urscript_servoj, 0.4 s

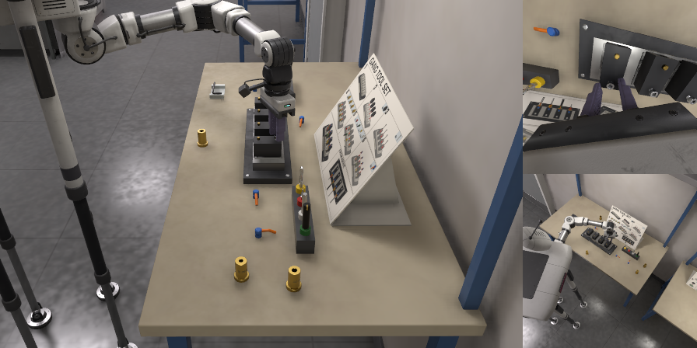R joints 2 97 92 88 83 88 92, 636 -406 971, 0 -1 -100, 2 100 -1, 30. Torso joints 676. Base. Camera 122 -1378 1610, 35 74 -57, 90 -44 0
servoj([0.0262, 1.7013, 1.6092, 1.5386, 1.4421, 1.5283, 1.5982])
rq_move(186)
set_torso([0.676])
set_base([0.000, 0.000, 0.0000])

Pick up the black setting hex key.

servoj([-0.0540, 1.7637, 1.5550, 1.6236, 1.4069, 1.5528, 1.5063])
rq_move(210)
